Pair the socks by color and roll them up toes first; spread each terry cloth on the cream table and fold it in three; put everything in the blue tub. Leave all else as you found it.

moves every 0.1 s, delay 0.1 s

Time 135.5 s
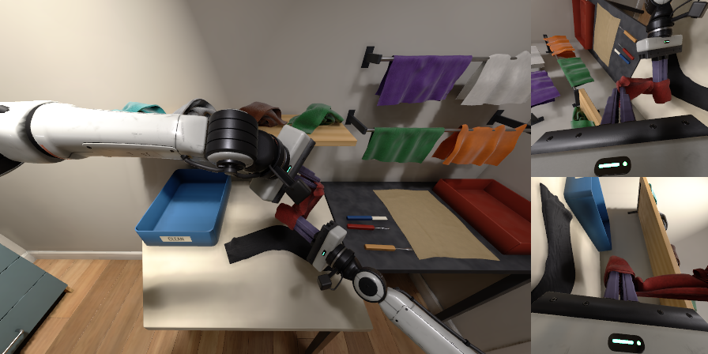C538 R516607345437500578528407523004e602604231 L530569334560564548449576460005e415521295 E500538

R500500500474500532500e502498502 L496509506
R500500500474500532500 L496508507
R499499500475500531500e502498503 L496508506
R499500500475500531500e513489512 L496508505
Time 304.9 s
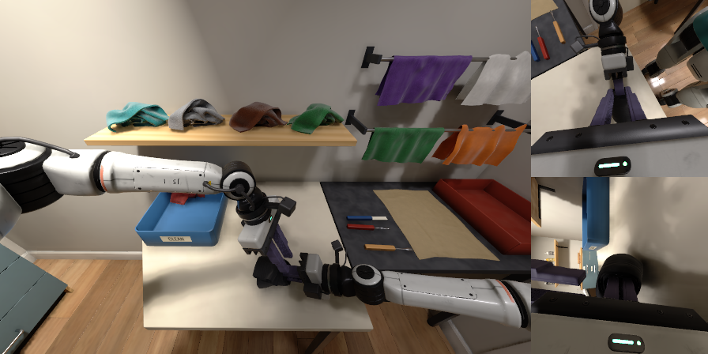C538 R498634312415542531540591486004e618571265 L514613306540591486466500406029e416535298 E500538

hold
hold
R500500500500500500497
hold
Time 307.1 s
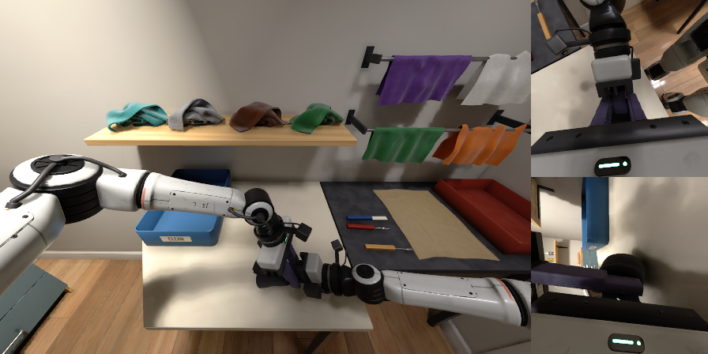C538 R498634312415542530540591485008e617571265 L522630303539591485466499406029e426543300 E500538

hold
hold
R502499499
R504498498
R507496498
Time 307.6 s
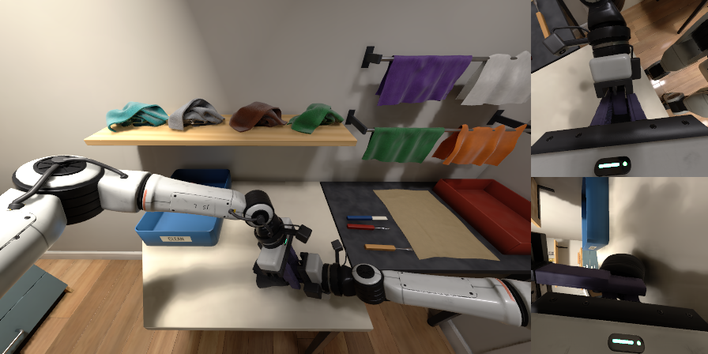C538 R499634312415542530540591485008e618570265 L522630303539591485466499406029e426544300 E500538

R508495497
R509495496
R509496496
R509496497
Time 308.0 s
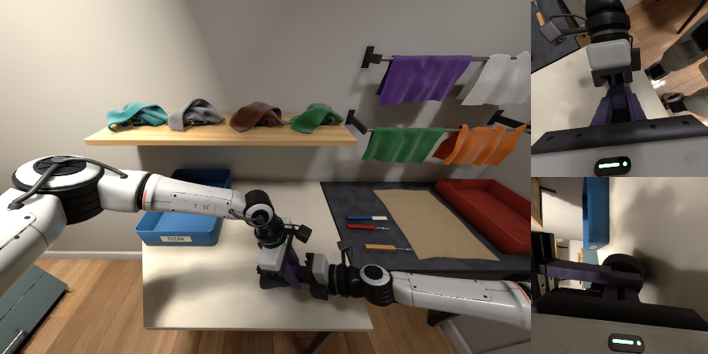C538 R502632310415542530540591485008e620568262 L522630303539591485466499406029e426544300 E500538

R509495497
R510495497
R510496496
R508496497
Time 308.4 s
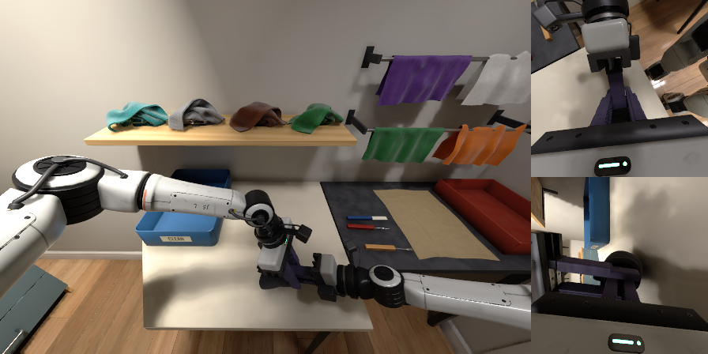C538 R506630309415542530540591485008e623566259 L522630303539591485466499406029e426544300 E500538

R505497498
R503499499500500500497
hold
hold
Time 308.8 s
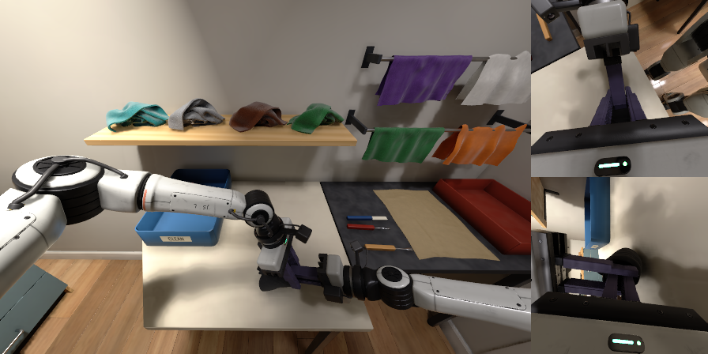C538 R509629308415542530540591485008e625565257 L522630303539591485466499406029e426544300 E500538

R500500500500500500509
hold
hold
hold
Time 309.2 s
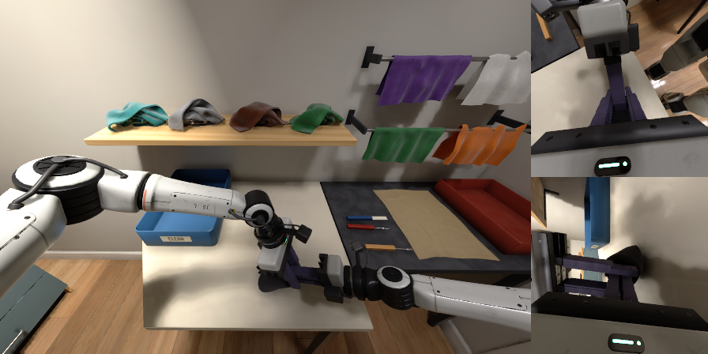C538 R509629308415542530540591485004e625565257 L522630303539591485466499406029e426544300 E500538

hold
hold
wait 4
R502499499
R504498499
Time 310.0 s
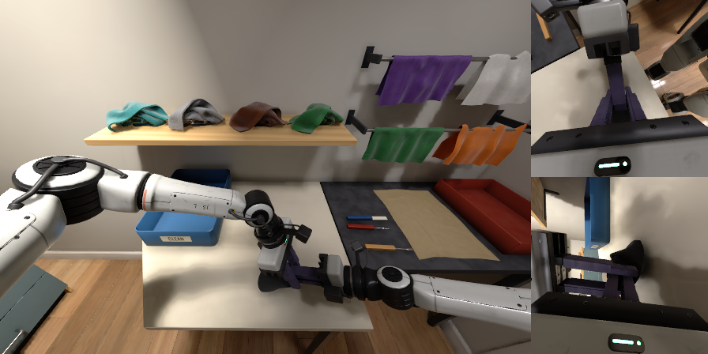C538 R509629308415542530540591486007e625565257 L522630303539591486466499406029e426544300 E500538

R506497498
R508496497
R509495496
R509495496
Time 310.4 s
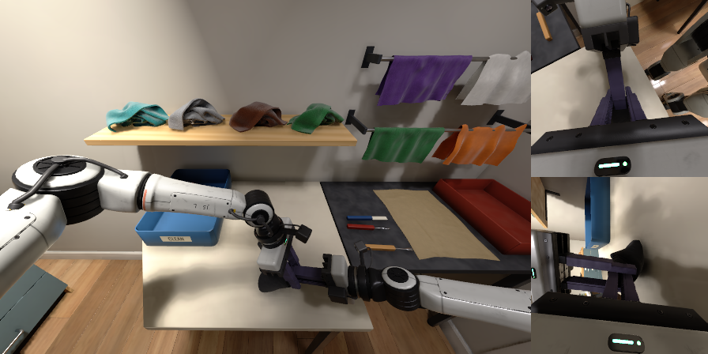C538 R511628307415543530540590485007e627563255 L522630303539591486466499406029e426544300 E500538

R509496497
R508496497
R508495497
R508495497
